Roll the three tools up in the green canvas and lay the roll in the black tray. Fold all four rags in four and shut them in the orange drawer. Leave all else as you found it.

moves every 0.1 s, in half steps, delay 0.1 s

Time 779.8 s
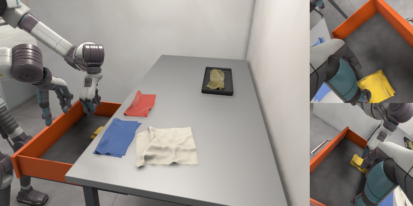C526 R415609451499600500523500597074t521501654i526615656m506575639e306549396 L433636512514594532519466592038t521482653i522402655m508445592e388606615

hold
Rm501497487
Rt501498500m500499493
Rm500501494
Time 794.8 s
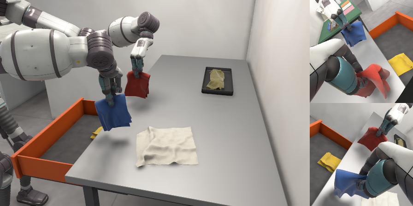C526 R462604466499600500523500597000t522550651i526570653m509556579e351549422 L482605541500600500523500597000t523451651i525430653m509444578e404582621

hold
hold
hold
hold
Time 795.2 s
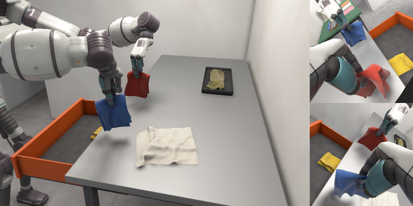C526 R462604466499600500523500597000t522550651i526570653m509556579e351549422 L482605541500600500523500597000t523451651i525430653m509444578e404582621

hold
hold
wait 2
R470500491 L483500505
R440500483 L465500508
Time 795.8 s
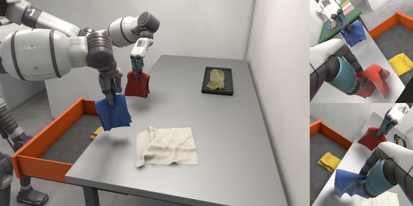C526 R461604466499600500523500597000t522550651i526570653m509556579e351549422 L482605541500600500523500597000t523451651i525430653m509444578e404582621

R425500477i502482493 L454500513
R425498479e434498451 L453496511
R429502480e437498457 L458500514
R436504481e440498460 L459502512
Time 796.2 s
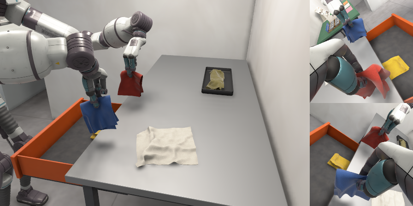C526 R446604462500600499523501597000t522550651i525570653m509556579e339550412 L473604543500600500523500597000t523451651i525430653m509444578e400588627

R440504483e443498466 L462502513
R442502484 L459500512
R446502485 L459498510
R450504485 L459500512
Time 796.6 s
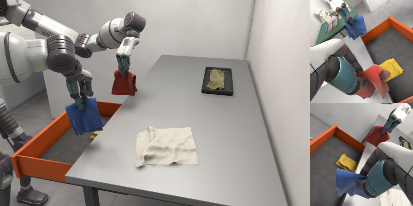C526 R434605459500600500523500597000t522550651i525570653m509556579e326549404 L465604545500600500523500597000t523451651i525430653m509444578e396593633

R459506485 L463502511
R465504486 L465500510
R470506489 L465502510
R476506490 L465500510
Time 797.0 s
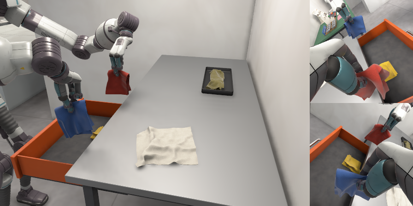C526 R426606456500600500523500597000t522550651i525570653m509556579e318549400 L457605548500600500523500597000t523451651i525430653m509444578e392596638

R480508491500500500500 L465500510
R484514491 L467500510
R486524492 L467500508
R489534494500500498500e485504497 L469502508
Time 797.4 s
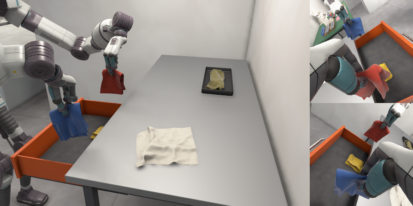C526 R422608454500600500524500597000t522550651i525570653m509556579e313550399 L450605550500600500523500597000t523451651i525430653m509444578e389599642

R488544492e485506497 L469502508
R488548492e485510497 L469502508
R487556494 L469506508
R489556494500500498500 L470504505
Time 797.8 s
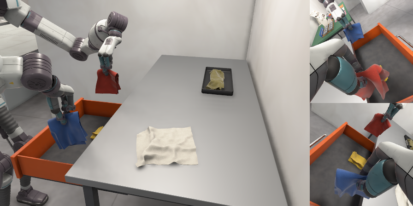C526 R419618452500600500524500597000t522550651i525570653m509556579e310551398 L443605551500600500523500597000t523451651i525430653m509444578e386601646

R493556493 L470504505
R493556495500500498500 L470508505
R493556497500500498500 L470506505
R495552497e496512503 L470506505
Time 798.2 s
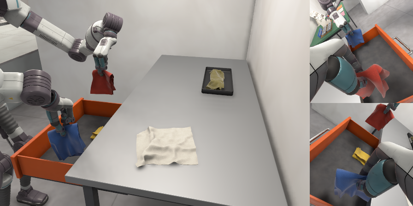C526 R418629451501600499524500597000t522550651i525570653m509556579e309556398 L437606552500600500523500597000t523451651i525430653m509444578e382604649

R496546499500500498500 L470510505
R498540498 L472510503
R498536500500500498500 L472512503
R502532502499500496500 L474510503
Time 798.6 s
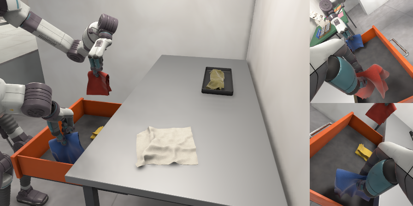C526 R417639451502600499523500597000t522550651i525570653m509556579e308559399 L431608553500600500523500597000t523451651i525430653m509444578e379606652

R505526505 L474510503
R505526507497500496500 L472512503
R506522509497500496500 L474512503
R508520511499500496500 L476510502
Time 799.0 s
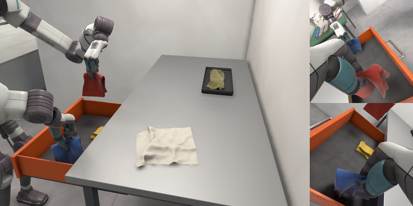C526 R418645452505600498524501597000t522550651i525570653m509556579e309562400 L425610554500600500523500597000t523451651i525430653m509444578e376608655

R508518513495500497500 L476512500
R509518515491500498500 L476514500
R511514518489500498500 L476514500
R512514520489502498500 L478514500
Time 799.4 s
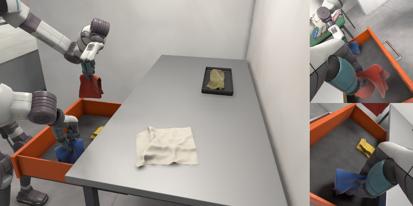C526 R420648454507600494523504597000t522550651i525570653m509556579e311563401 L420613554500600500523500597000t523451651i525430653m509444578e372610657

R513512524489502498500e521496506 L478514500
R513512524489500498500e521494506 L480512500
R513512524489500498500 L488510500
R512512522491500498500
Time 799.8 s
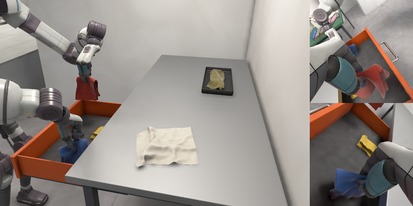C526 R423651459508599487524511596000t522550651i525570653m509556579e315563403 L416616554500600500523500597000t523451651i525430653m509444578e369612659

R509508515
R503504506498500500500
hold
hold
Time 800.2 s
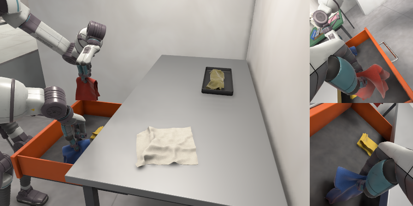C526 R424652461508598484524514596000t522550651i525570653m509556579e317564404 L416616554500600500523500597000t523451651i525430653m509444578e369612659

hold
hold
hold
hold
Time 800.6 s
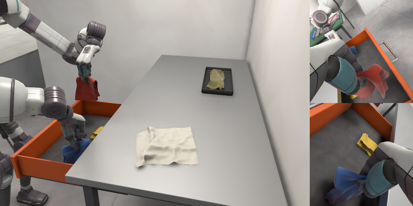C526 R424652461508598484524514596000t522550651i525570653m509556579e318564404 L416616554500600500523500597000t523451651i525430653m509444578e369612659

hold
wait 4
R495492495502500502500
R488482490507500503500
R486476488509500504500
